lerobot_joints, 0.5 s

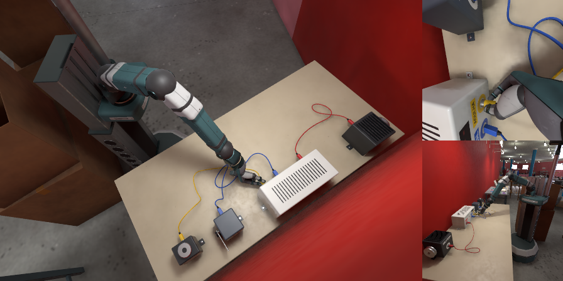R joints 29 61 87 -10 161, 682 -352 852, 93 -29 -22, -27 -15 -95, 1, tips 13 36 124, 15 59 126, 7 45 63. Torso joints 668. Base. Camera 568 -620 1844, -11 43 -90, 99 4 -10
{"j1.pos": 29.3, "j2.pos": 61.0, "j3.pos": 87.2, "j4.pos": -9.7, "j5.pos": 160.6, "grip.pos": 1, "thumb_x.pos": 13.0, "thumb_y.pos": 36.0, "thumb_z.pos": 123.8, "index_x.pos": 15.5, "index_y.pos": 59.3, "index_z.pos": 125.9, "middle_x.pos": 6.8, "middle_y.pos": 45.0, "middle_z.pos": 63.3, "t1.pos": 668.3, "forward.pos": 0.0, "left.pos": 0.0, "turn_left.pos": 0.0}

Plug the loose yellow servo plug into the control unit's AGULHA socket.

{"j1.pos": 29.2, "j2.pos": 60.9, "j3.pos": 87.1, "j4.pos": -10.2, "j5.pos": 160.6, "grip.pos": 1, "thumb_x.pos": 18.3, "thumb_y.pos": 62.8, "thumb_z.pos": 112.9, "index_x.pos": 21.5, "index_y.pos": 31.5, "index_z.pos": 113.0, "middle_x.pos": 6.7, "middle_y.pos": 44.9, "middle_z.pos": 63.2, "t1.pos": 668.3, "forward.pos": 0.1, "left.pos": 0.0, "turn_left.pos": 0.0}
